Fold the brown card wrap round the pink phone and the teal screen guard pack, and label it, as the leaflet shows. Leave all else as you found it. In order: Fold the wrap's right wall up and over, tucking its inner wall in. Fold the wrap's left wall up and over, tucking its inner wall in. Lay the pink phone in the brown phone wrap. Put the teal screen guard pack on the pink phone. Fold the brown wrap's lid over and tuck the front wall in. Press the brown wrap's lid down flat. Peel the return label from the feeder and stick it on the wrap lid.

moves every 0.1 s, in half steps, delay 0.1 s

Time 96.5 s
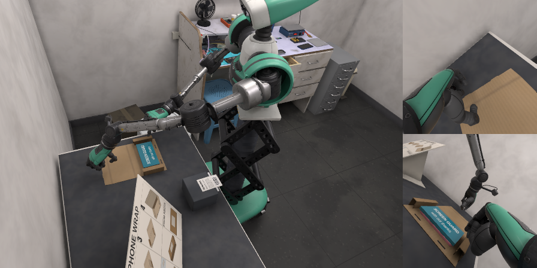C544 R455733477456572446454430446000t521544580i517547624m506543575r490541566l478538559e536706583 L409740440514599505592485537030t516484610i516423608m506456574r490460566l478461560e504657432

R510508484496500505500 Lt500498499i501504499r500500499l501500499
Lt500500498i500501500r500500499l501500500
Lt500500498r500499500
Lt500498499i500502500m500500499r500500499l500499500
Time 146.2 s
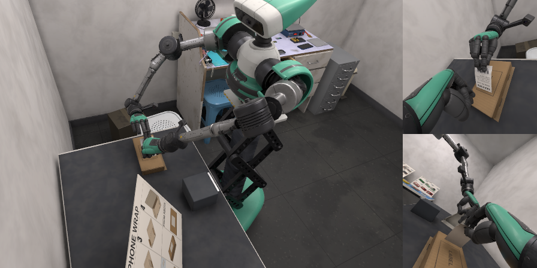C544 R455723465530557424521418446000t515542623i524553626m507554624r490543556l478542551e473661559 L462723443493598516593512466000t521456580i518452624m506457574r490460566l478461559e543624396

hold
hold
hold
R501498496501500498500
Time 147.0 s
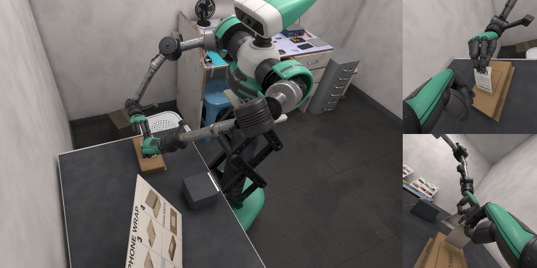C544 R456722463531557424520418446000t515542623i524553626m507554624r490543556l478542551e473661559 L462723443493598516593512466000t521456580i518452624m506457574r490460566l478461559e543624396

R502498494
hold
hold
hold
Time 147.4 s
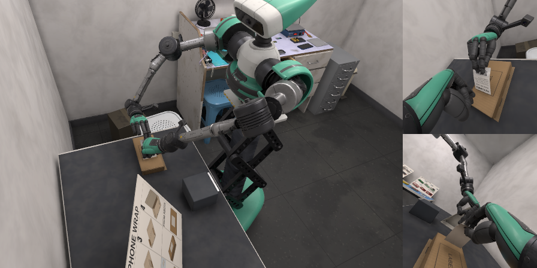C544 R456722462531557424520418446000t515542623i524553626m507554624r490543556l478542551e473661558 L462723443493598516593512466000t521456580i518452624m506457574r490460566l478461559e543624396

R502500501
hold
hold
hold
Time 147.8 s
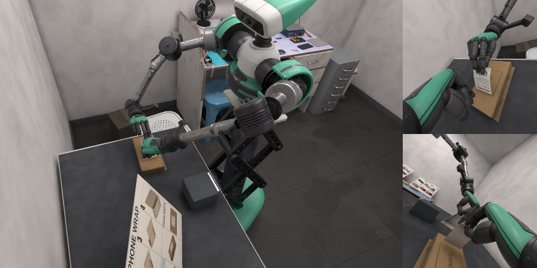C544 R456722462531557424520418446000t515542623i524553626m507554624r490543556l478542551e473661558 L462723443493598516593512466000t521456580i518452624m506457574r490460566l478461559e543624396

hold
hold
R499506502
R499512504
R497514508
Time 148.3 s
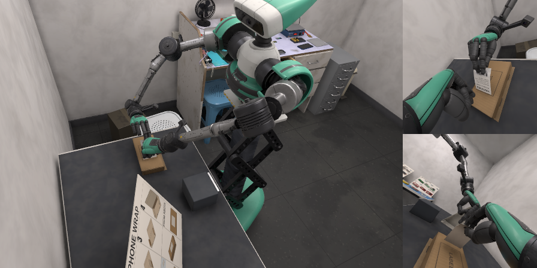C544 R456724463531557424520418446000t515542623i524553626m507554624r490543556l478542551e473662558 L462723443493598516593512466000t521456580i518452624m506457574r490460566l478461559e543624396

R494516511
R493516514
R493518519
R493518521
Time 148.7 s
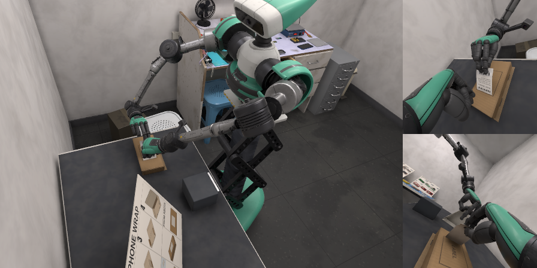C544 R454727466531557424519418446000t515542623i524553626m507554624r490543556l478542551e474665557 L462723443493598516593512466000t521456580i518452624m506457574r490460566l478461559e543624396

R493518521
R493520521
R493524519
R494524517
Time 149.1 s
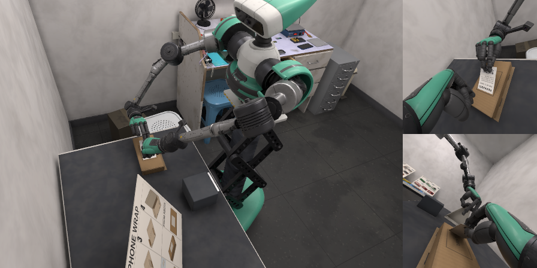C544 R453732470531557424520418446000t515542623i524553626m507554624r490543556l478542551e476669557 L462723443493598516593512466000t521456580i518452624m506457574r490460566l478461559e543624396

R495522515
R497514509
Rt501509497i498494497m499492496
hold
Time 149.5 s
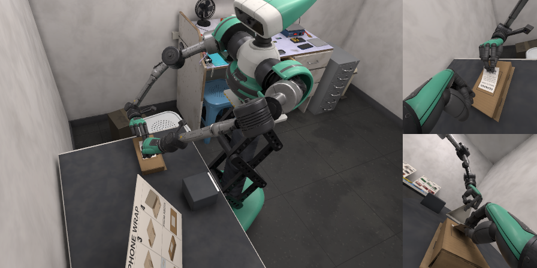C544 R452735472531557424520418446000t515542623i524553625m507553624r490543556l478542551e477671555 L462723443493598516593512466000t521456580i518452624m506457574r490460566l478461559e543624396

hold
R501492496
R503484491
R505478487
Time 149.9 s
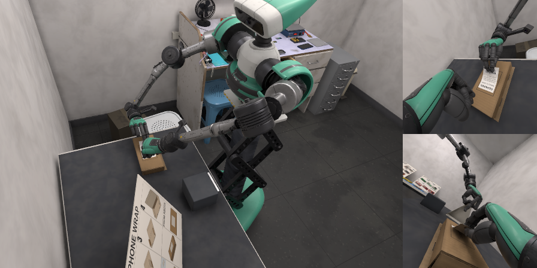C544 R452734471531557424520418446000t515542624i523553625m507553624r490543556l478542551e476670556 L462723443493598516593512466000t521456580i518452624m506457574r490460566l478461559e543624396

R505478487
R505480487
R504482489
hold
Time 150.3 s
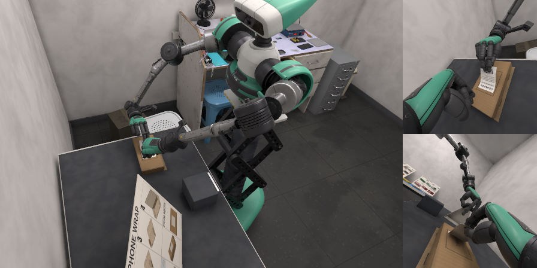C544 R453730469531558424520418446000t515542624i523553625m507553624r490543556l478542551e475667558 L462723443493598516593512466000t521456580i518452624m506457574r490460566l478461559e543624396

R501496498
hold
hold
R505496493 L494520506
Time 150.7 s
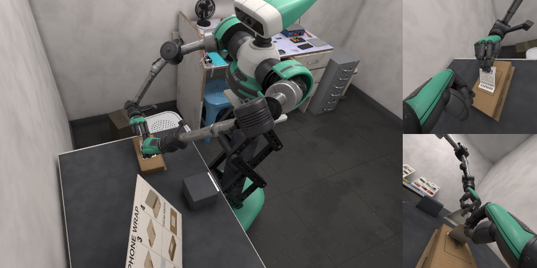C544 R453729468531557424520418446000t515542624i523553625m506553624r490543556l478542551e475667558 L462723443493598516593512466000t521456580i518452624m506457574r490460566l478461559e543624396

R506494487 L485542512501498498500e484548503
R506494483e497492490 L485550514
R506494483 L485544514
R508494484 L488536511
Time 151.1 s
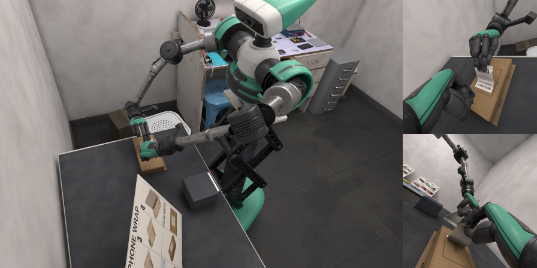C544 R455728465531557424520418446000t515542624i523553625m506553624r490543556l478542551e474665556 L459733446495598517594511467000t521456580i518452624m506457574r490460566l478461559e539634397

R507494486 L491532507
R505496491t500510496i499495498m499493496 L494524504
L497518503
L499516502500498500500
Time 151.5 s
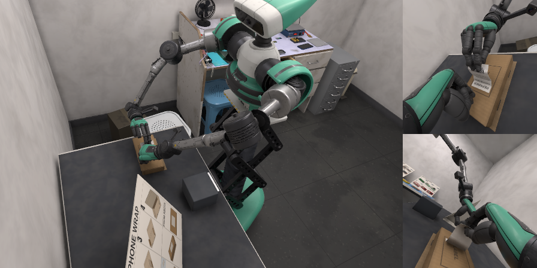C544 R456727463531557424520418446000t515542623i523553625m506553624r490543556l478542551e474665556 L457739447494598517594511467000t521456580i518452624m506457574r490460566l478461559e538640398

R500498500 L499514502
hold
Li499497501
hold
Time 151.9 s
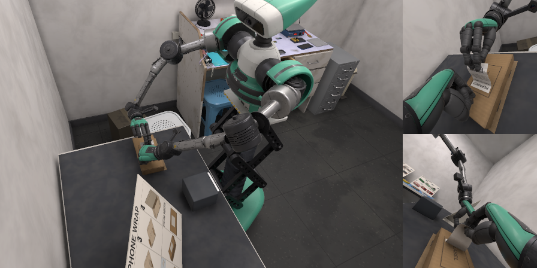C544 R456727463531557424520418446000t515542623i523553625m506553624r490543556l478542551e474665556 L457739447494598517594511468000t521456580i518454624m506457574r490460566l478461559e538642398

hold
L503510499i499496501
hold
R500496500 Li499495502
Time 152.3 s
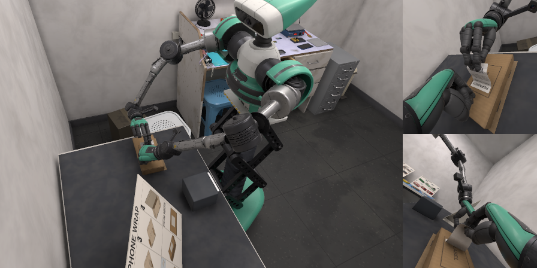C544 R456727463531557424520418446000t515542623i523553625m506553624r490543556l478542551e474665556 L457739447494598517594511468000t521456580i518455624m506457574r490460566l478461559e538642398

R501492498 Li499495502
R499490497
R498492499 Li499494502
R498496499
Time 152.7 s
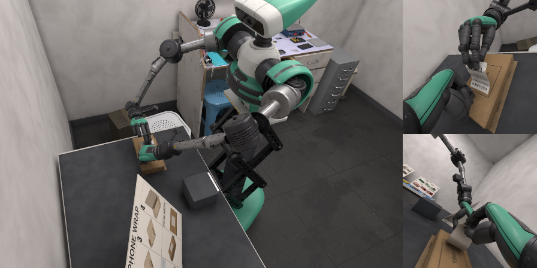C544 R456725463531557424520418446000t515542623i523553625m506553624r490543556l478542551e474664557 L457739447494598517594511468000t521456580i518454624m506457574r490460566l478461559e538642398

Li499493502
R498500499
hold
Li498493502
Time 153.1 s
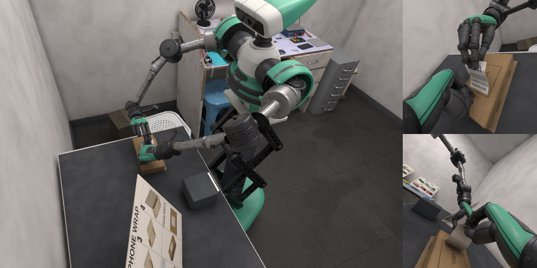C544 R456725463531557424520418446000t515542623i523553625m506553624r490543556l478542551e474664557 L457739447494598517594511468000t521456580i518454624m506457574r490460566l478461559e538642398

Li498492502
hold
R496500499
Li498491503
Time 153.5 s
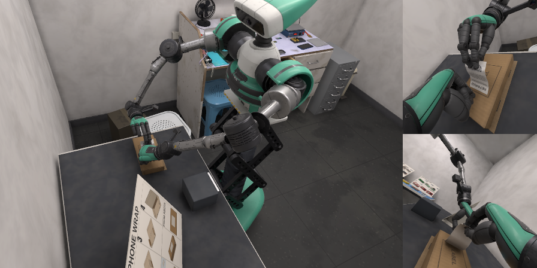C544 R456725463531557424520418446000t515542623i523553625m506553624r490543556l478542551e474664557 L457739447494598517594511468000t521456580i518454624m506457574r490460566l478461559e538642398

hold
hold
Li498492502
R497504503 Li499493502
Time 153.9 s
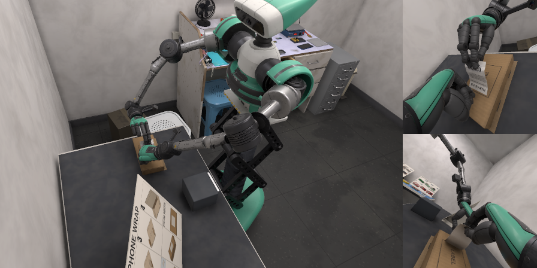C544 R455725463531557424520418446000t515542623i523553625m506553624r490543556l478542551e474664557 L457739447494598517594511468000t521456580i517453624m506457574r490460566l478461559e538642398

R494508506 Li498492502
R492510510
R494512513 Li498492503
R493514514t502510497i500496499m499494497 Li498491503
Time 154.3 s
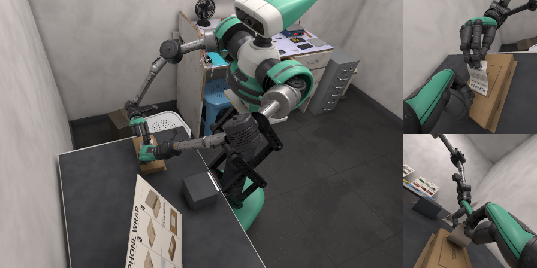C544 R454727465531557424520418446000t515542623i523553625m506553624r490543556l478542551e474665557 L457739447494598517594511468000t521456580i517453624m506457574r490460566l478461559e538642398

R493516514 Li498493503
R491516514 Li498492503
R493518514 Li499494502
R494518513 Li498492502
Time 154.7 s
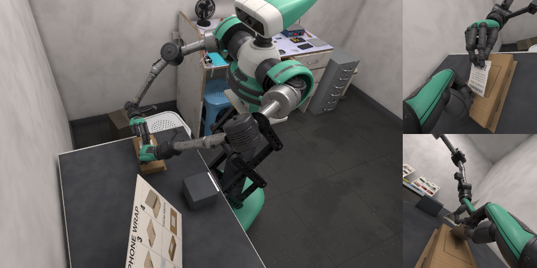C544 R453730468531557424520418446000t515542624i525554626m505553624r490543556l478542551e476668556 L457739447494598517594511468000t521456580i517453624m506457574r490460566l478461559e538642398

R494520513t501506498i498496499m501497499 Li498491502
R494518511
R495518509
R495514507m500496498 Li498490503
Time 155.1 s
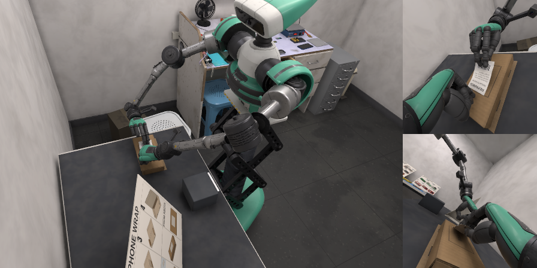C544 R452734471531557424520418446000t515542624i524554626m506553625r490543556l478542551e477671554 L457739447494598517594511468000t521456580i517454624m506457574r490460566l478461559e538642398

R497508503 Li498489503
hold
hold
hold
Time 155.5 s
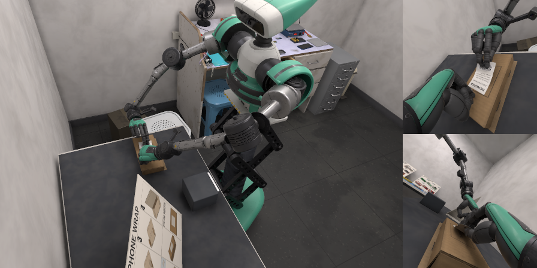C544 R452735471531557424520418446000t515542624i524554626m506553625r490543556l478542551e478672554 L457739447494598517594511468000t521456580i517453624m506457574r490460566l478461559e538642398

R500490494 Li498489503
R503480486
R504478482
R507480481
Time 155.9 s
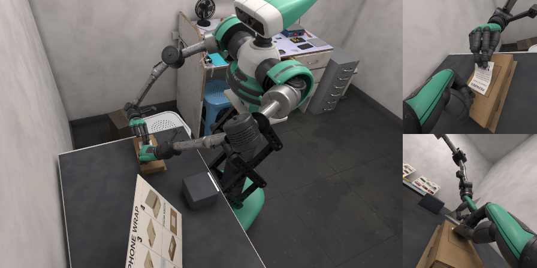C544 R453732469531557424520418446000t515542624i524554626m506553625r490543556l478542551e476669555 L457739447494598517594511468000t521456580i517453624m506457574r490460566l478461559e538642398

R507482479
R507482479
R507482479t502508497i499495498m499495497
R508482482t503510497i499494498m499494497e492482497
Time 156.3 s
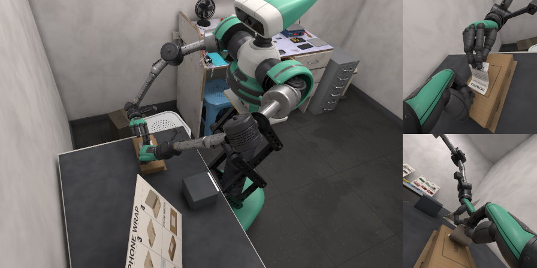C544 R454728464531558424520418446000t514542624i524554626m506553624r490543556l478542551e475666556 L457739447494598517594511468000t521456580i517453624m506457574r490460566l478461559e538641398

R507480486t503511496
R503478491
R499478496t502509497
R496478499t502507497i499496498m500496498 Li498490502
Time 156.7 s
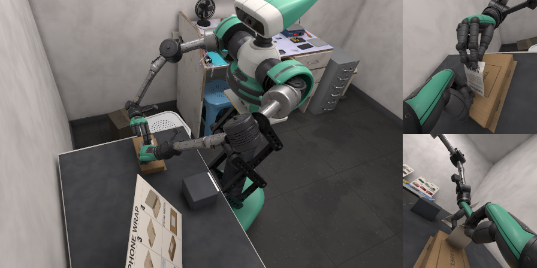C544 R456724462531558424520418446000t515542624i524553626m506553624r490543556l478542551e474662557 L457739447494598517594511468000t521456580i517453624m506457574r490460566l478461559e538642398

R496478501
R497480501 Li498491502
Rt502507498i499496499 Li498489503
R498496499 Li498492503
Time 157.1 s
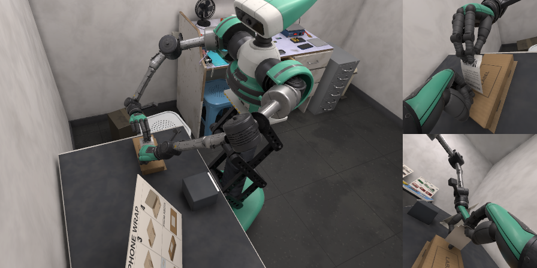C544 R455720462531558424520418446000t515542623i524553625m506553624r490543556l478542551e473660559 L457739447494598517594511468000t521456580i517452624m506457574r490460566l478461559e538642398

Li498493503
Li499495502
Li499496501
Li499497501
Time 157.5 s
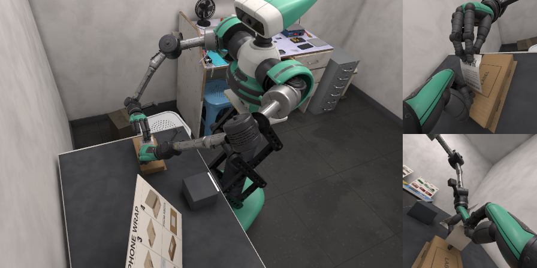C544 R455719462531557424520418446000t515542624i524553626m506553624r490543556l478542551e473660559 L457739447494598517594511468000t521456580i517453624m506457574r490460566l478461559e538642398

hold
hold
Li500498501
Li500499500
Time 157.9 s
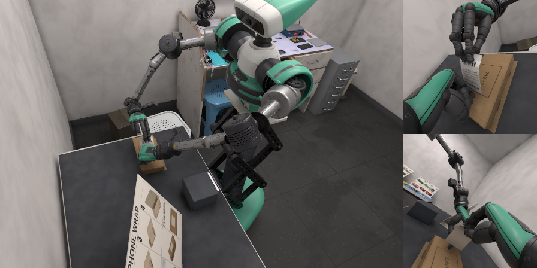C544 R455719462531557424520418446000t515542624i524553626m506553624r490543556l478542551e473660559 L457739447494598517594511468000t521456580i517454624m506457574r490460566l478461559e538642398

hold
Li499498500
hold
Li500499501
hold
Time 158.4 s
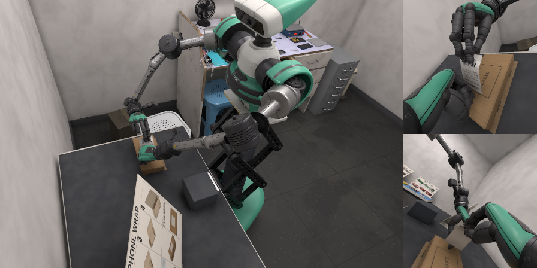C544 R455720462531557424520418446000t515542624i524553626m506553624r490543556l478542551e473660559 L456739448494598517594511468000t521456580i518454623m506457574r490460566l478461559e538642398

Li500501500
hold
Li500499500
L505506498i500500499
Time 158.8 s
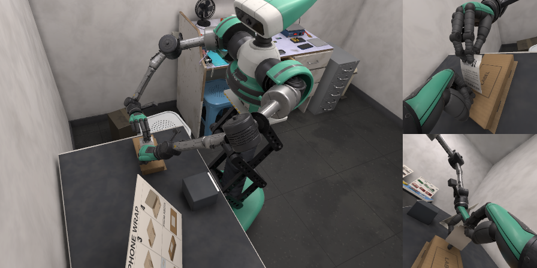C544 R455720462531557424520418446000t515542624i524553626m506553624r490543556l478542551e473660559 L456739448494598517594512468000t521456580i518455624m506457574r490460566l478461559e538642398

L508484494i500499500
L510456491i499498500
L507430486i500499501
L510428484i500499501
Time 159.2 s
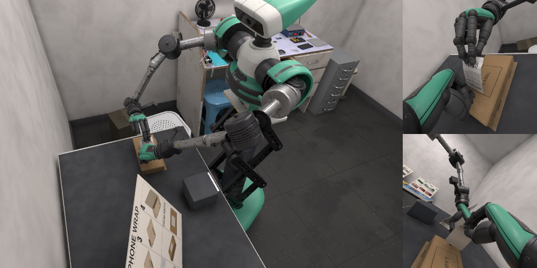C544 R455720462531557424520418446000t515542624i524553626m506553624r490543556l478542551e473660559 L458733446494598517594511468000t521456580i517453623m506457574r490460566l478461559e540633397

L508454490
L503484497
Rt503508497i499495498
hold
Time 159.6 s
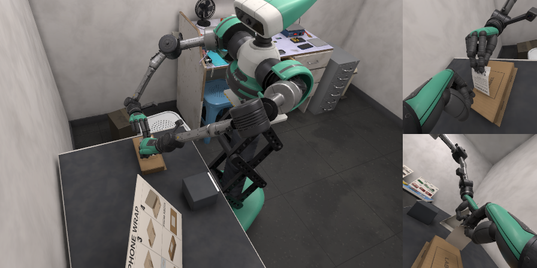C544 R455720462531557424520418446000t515542624i524553626m506553624r490543556l478542551e473660559 L459725444494598517594511468000t521456580i518453624m506457574r490460566l478461559e540626397

Li500499500
hold
hold
Li500501500
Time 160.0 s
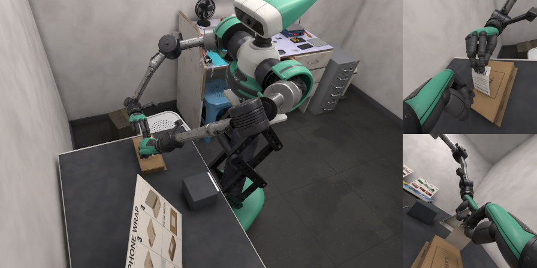C544 R455720462531557424520418446000t515542624i525553625m506553624r490543556l478542551e473660559 L459725444494598517594511468000t521456580i518452624m506457574r490460566l478461559e540626398

Li500503499
Li500501500
Li500499500
hold
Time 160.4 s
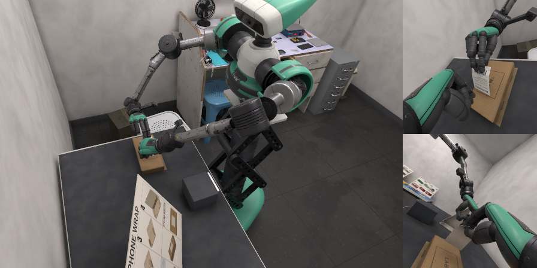C544 R455720462531557424520418446000t515542624i525553625m506553624r490543556l478542551e473660559 L459725444494598517594511468000t521456580i517453624m506457574r490460566l478461559e540626398

hold
hold
Li499498501
hold
hold
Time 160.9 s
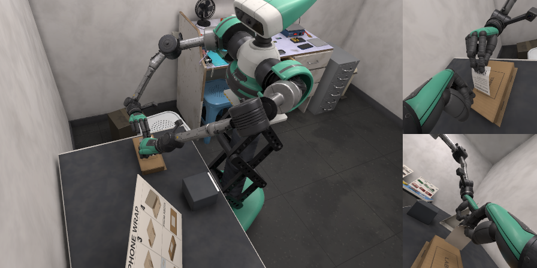C544 R455720462531557424520418446000t515542624i525553625m506553624r490543556l478542551e473660559 L459725444494598517594511468000t521456580i517453624m506457574r490460566l478461559e540626398

R502502501500498500500
R502504501
R501504503499496502500
R501504503
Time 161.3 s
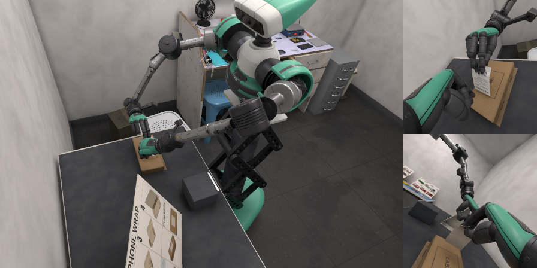C544 R455720462532557425520418446000t515542624i525553625m506553624r490543556l478542551e473660558 L459725444494598517594511468000t521456580i517452625m506457574r490460566l478461559e540626398

R501506503499496502500
R501506503
R501504503500498500500
R502504501500496500500
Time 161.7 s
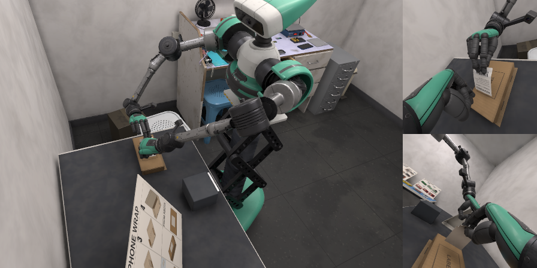C544 R456722463533557425523418447000t515542624i525553625m506553624r490543556l478542551e473661557 L459725444494598517594511468000t521456580i517452625m506457574r490460566l478461559e540626398

R502506501
R501506503499498502500
hold
hold
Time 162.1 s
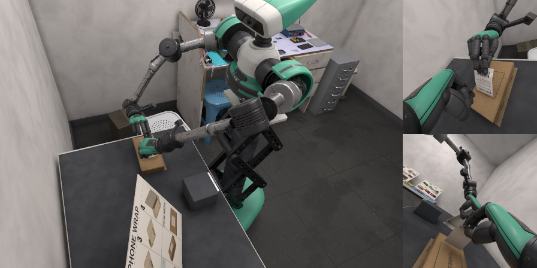C544 R456723463534557426524418448000t515542624i525553625m506553624r490543556l478542551e473662556 L459725444494598517594511468000t521456580i517452625m506457574r490460566l478461559e540626398

hold
hold
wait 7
R500502500
R500506500
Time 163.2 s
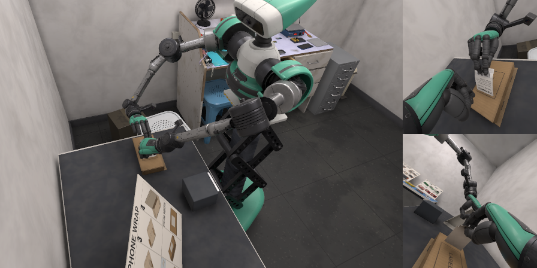C544 R456723463534557426524418448000t515542624i525553625m506553624r490543556l478542551e473662556 L459725444494598517594511468000t521456580i517452625m506457574r490460566l478461559e540626398

R501508498
R500508500
R500508500
R499508502
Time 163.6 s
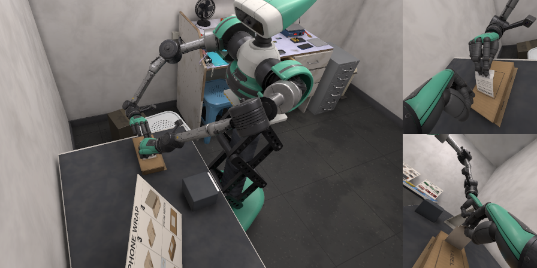C544 R456725463534557426524418448000t515542624i525553625m506553624r490543556l478542551e474664555 L459725444494598517594511468000t521456580i517452625m506457574r490460566l478461559e540626398

R499508504
R498508506
R497508509
R496510511
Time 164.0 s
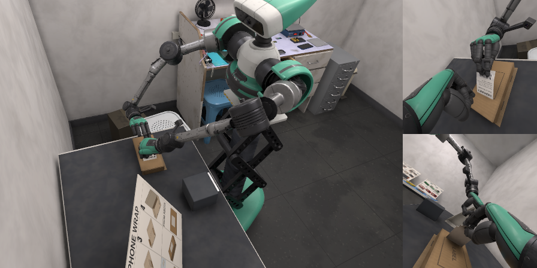C544 R455727465534557426524418448000t515542624i525553625m506553624r490543556l478542551e475665554 L459725444494598517594511468000t521456580i517452625m506457574r490460566l478461559e540626398

R495512513
R497510514
R497506509
hold
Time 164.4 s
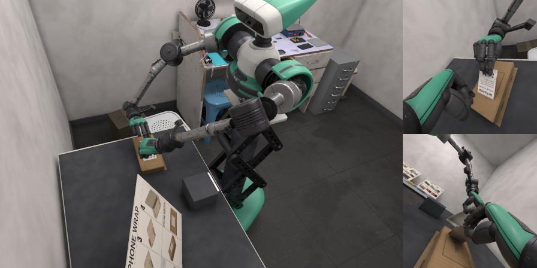C544 R454729467534557425524418448000t515542624i525553625m506553624r490543556l478542551e475667554 L459725444494598517594511468000t521456580i517452625m506457574r490460566l478461559e540626398

hold
hold
R499502504
R497504509
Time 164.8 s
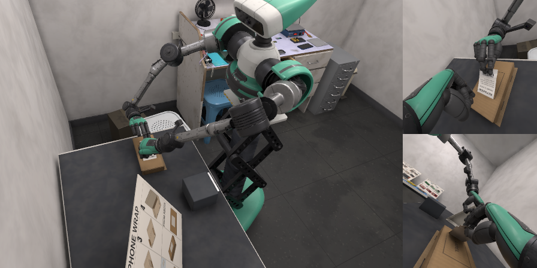C544 R454729467534557426524418448000t515542624i525553625m506553624r490543556l478542551e475667554 L459725444494598517594511468000t521456580i517452625m506457574r490460566l478461559e540626398

R496508511
R496510511
R499512508
R497514508
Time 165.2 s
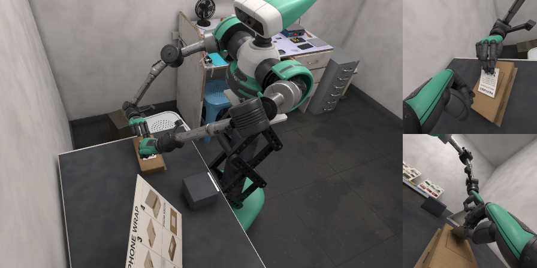C544 R453731470534557426524418448000t515542624i525553625m506553624r490543556l478542551e476669554 L459725444494598517594511468000t521456580i517452625m506457574r490460566l478461559e540626398

R498514506t504508498i498494498
R498514506
R500516506
R500514506
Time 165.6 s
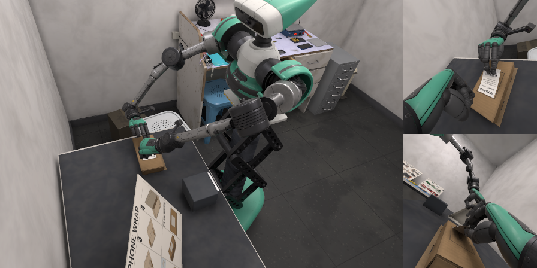C544 R453734471534557425524418448000t515542624i524553626m506553624r490543556l478542551e478672552 L459725444494598517594511468000t521456580i517452625m506457574r490460566l478461559e540626398

hold
hold
R500500500
hold
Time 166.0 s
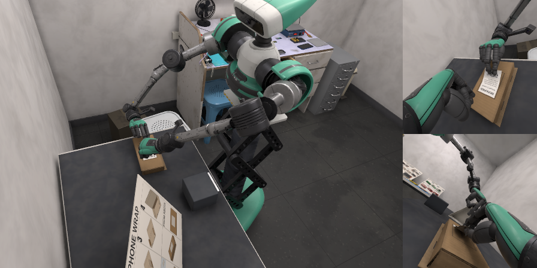C544 R453736471534557425524418448000t516542624i524553626m506553624r490543556l478542551e478673551 L459725444494598517594511468000t521456580i517452625m506457574r490460566l478461559e540626398

hold
L494514517
L486530533
L485538537
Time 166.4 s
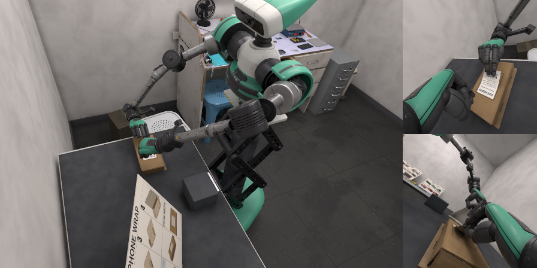C544 R453736471534557426524418448000t515542624i524553626m506553624r490543556l478542551e478673551 L458728448495598517594511468000t521456580i517452625m506457574r490460566l478461559e538630398

L487538531
L491536526
L493534519
L497524509
